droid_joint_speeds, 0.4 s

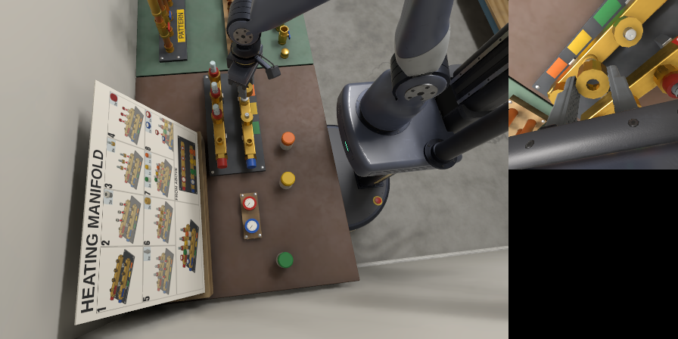R joints 12 32 98 0 51 -163, 457 -87 142, -1 0 -100, 50 87 0, 34. Torso joints 519. Base. Camera 507 369 801, -6 -31 -95, -99 12 3

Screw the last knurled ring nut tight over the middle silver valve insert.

[0.04, 0.05, -0.03, 0.00, -0.03, -0.05, 0.77, 0.000, 0.000, 0.000, 0.000]
